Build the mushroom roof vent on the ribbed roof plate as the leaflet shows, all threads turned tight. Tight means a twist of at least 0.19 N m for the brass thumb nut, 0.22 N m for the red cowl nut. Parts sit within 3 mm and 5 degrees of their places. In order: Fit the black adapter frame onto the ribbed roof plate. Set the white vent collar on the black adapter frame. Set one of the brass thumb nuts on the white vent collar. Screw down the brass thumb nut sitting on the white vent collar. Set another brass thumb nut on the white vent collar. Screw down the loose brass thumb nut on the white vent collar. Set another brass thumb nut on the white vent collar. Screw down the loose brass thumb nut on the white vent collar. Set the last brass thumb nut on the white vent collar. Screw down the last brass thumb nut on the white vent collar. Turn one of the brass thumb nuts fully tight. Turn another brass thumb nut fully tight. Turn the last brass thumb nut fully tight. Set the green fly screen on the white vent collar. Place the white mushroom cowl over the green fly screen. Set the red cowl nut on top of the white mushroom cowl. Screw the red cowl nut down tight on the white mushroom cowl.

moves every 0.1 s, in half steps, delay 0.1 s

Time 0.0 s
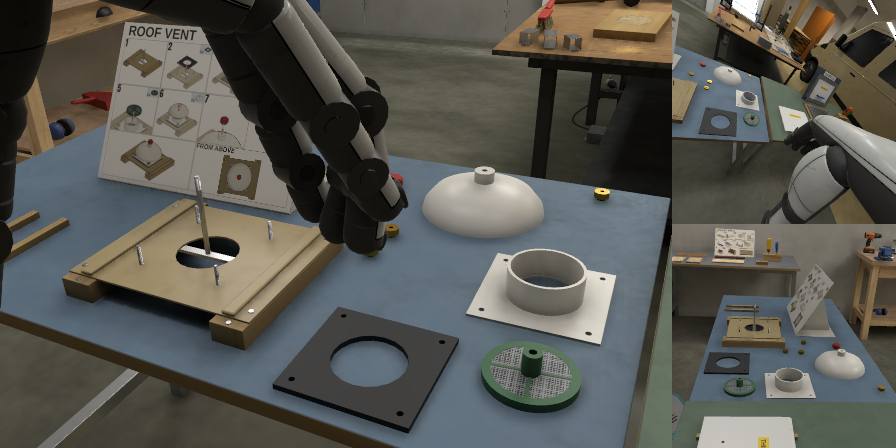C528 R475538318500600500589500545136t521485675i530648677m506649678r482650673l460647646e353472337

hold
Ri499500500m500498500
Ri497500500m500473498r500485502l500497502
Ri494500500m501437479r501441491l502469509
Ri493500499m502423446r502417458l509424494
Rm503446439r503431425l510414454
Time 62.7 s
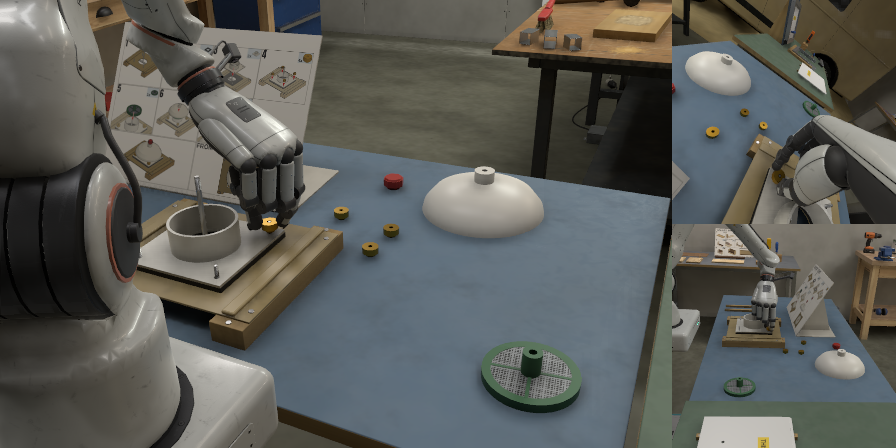C528 R470614470499600501584502446001t510550677i533581678m509563599r486558588l470557580e441483405

Rt514513496i494490496
Rt513514496i495488496
Rt511515495
Rt505501499i498502500
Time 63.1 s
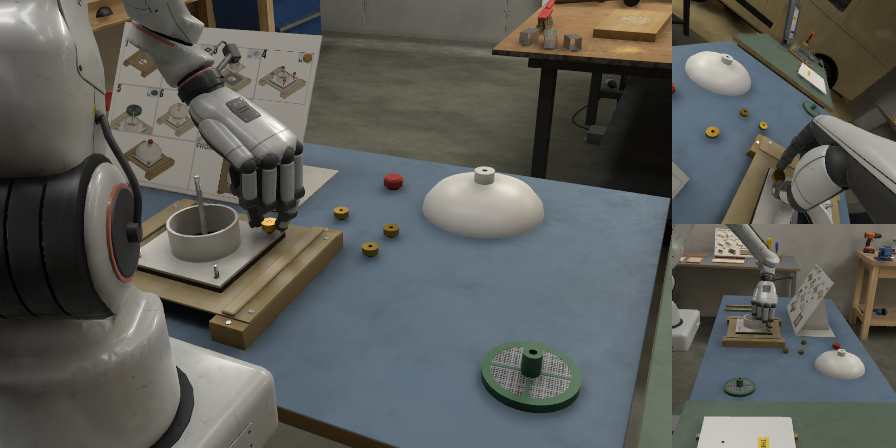C528 R470614470499600501584502446007t519545677i524585678m509563599r486558588l470557580e441483405

Rt502497499i499504500
Rt501497500i499505500
Rt496498500i503503500
Rt488501500i510500500
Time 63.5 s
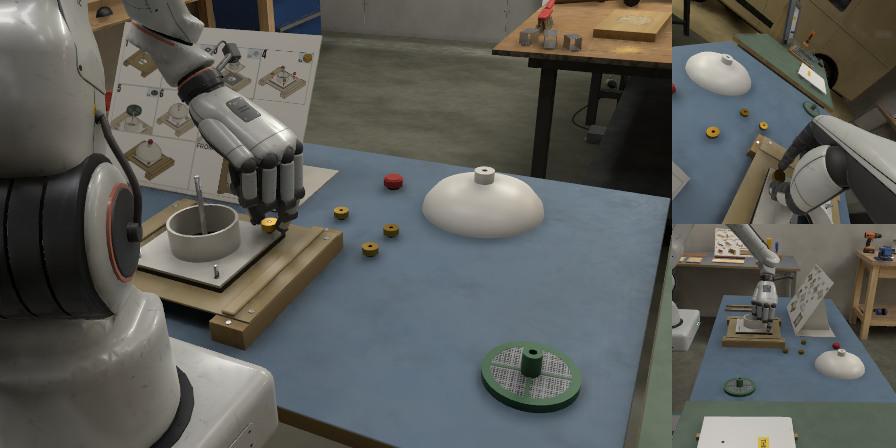C528 R470614471499600501584502446011t523543677i522588679m509563599r486558588l470557580e441483405

Rt483506500i515495500
Rt485509500i515492500
Rt493509499i507491499
Rt503511499i498489498
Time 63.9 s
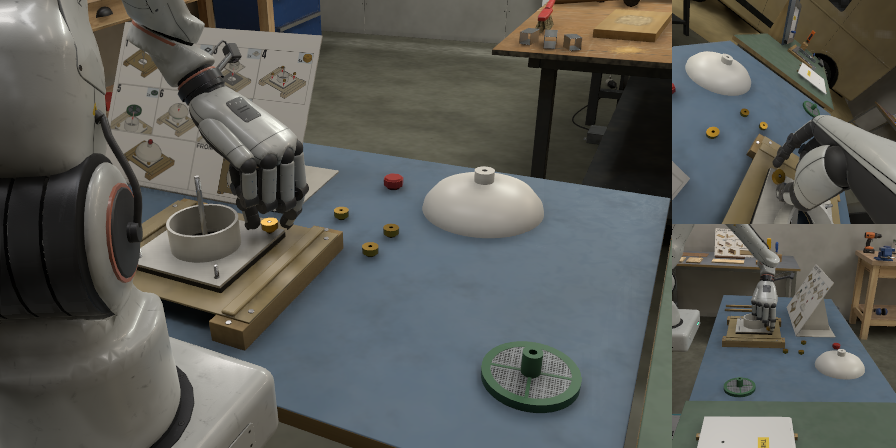C528 R470614471499600501584502446006t506547677i538585679m509563599r486558588l470557580e441483405

Rt509512498i493487496
Rt513509499i494491497
hold
Rt512508499i495492497
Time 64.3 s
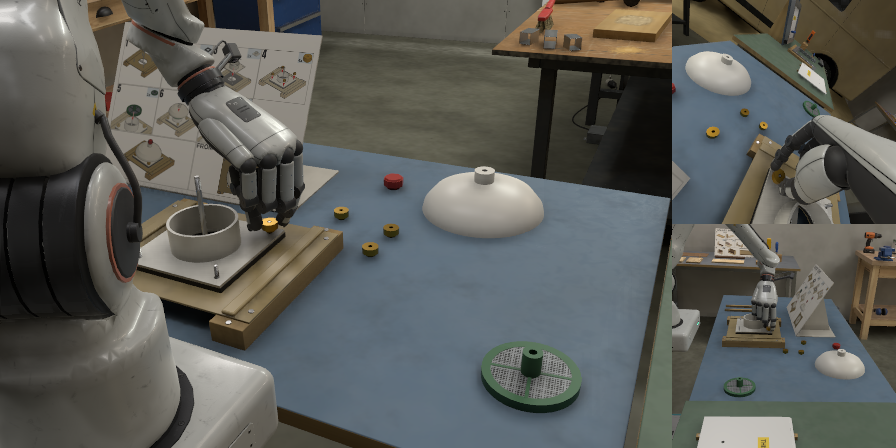C528 R470614471499600501584502446000t506553677i536579678m509563599r486558588l470557580e441483405

Rt513509498i495492496
Rt514509497i494492496
Rt515510497i493491496
Rt515512496i493490496
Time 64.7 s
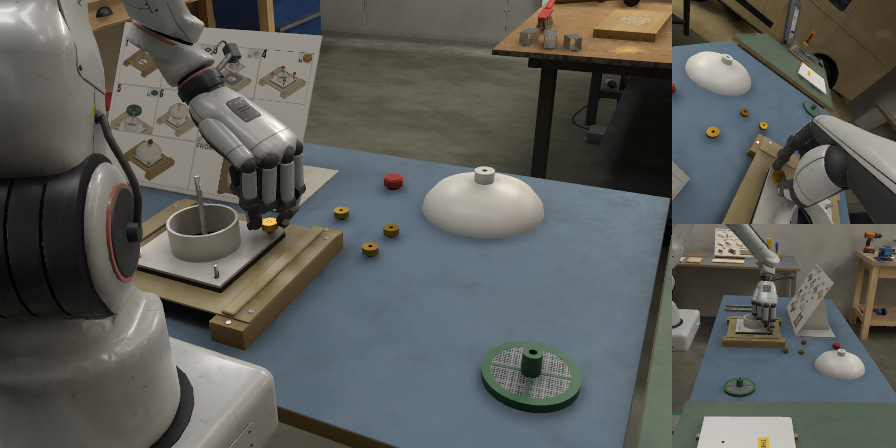C528 R470614471499600501584502446002t509549677i533582678m509563599r486558588l470557580e441483405

Rt514514496i494488496
Rt511515495
Rt504501499i497501500
Rt502498499i499503500
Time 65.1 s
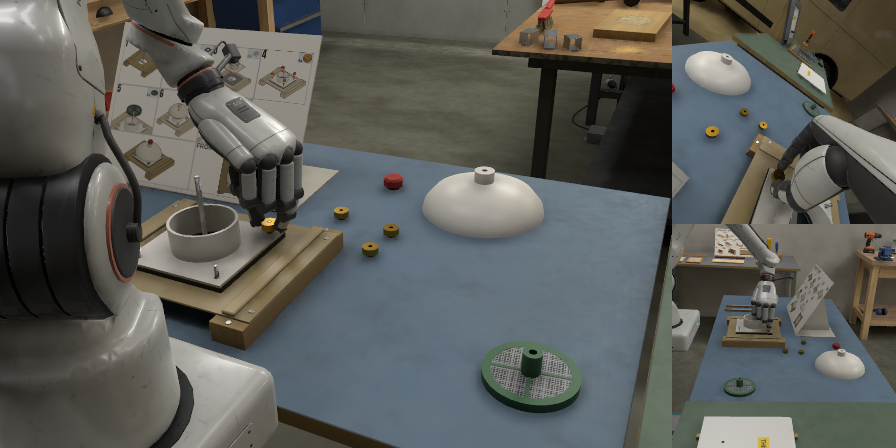C528 R470614470499600501584502446007t521546677i523585679m509563599r486558588l470557580e441483405

Rt501496500i499505500
Rt499497500i501504500
Rt492499500i508502500
Rt485504500i514497500
